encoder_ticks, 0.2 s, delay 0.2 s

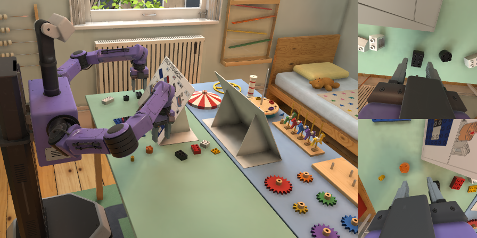R joints 129 55 68 110 -29 -113 -14, 452 -223 83, 0 1 -100, 98 22 0, 50. L joints 99 61 95 95 -39 -128 -14, 518 327 49, 0 0 -100, -100 7 0, 50. Torso joints 479. Base. Camera 6 -1394 889, 35 79 -50, 93 -37 6
3511,2676,2823,3302,1720,760,1888,50,3171,2747,3132,3129,1609,588,1890,50,479,0,0,2048

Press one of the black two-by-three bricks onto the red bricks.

3410,2652,2835,3116,1648,760,1697,50,3171,2747,3132,3129,1609,588,1891,50,480,0,0,2048
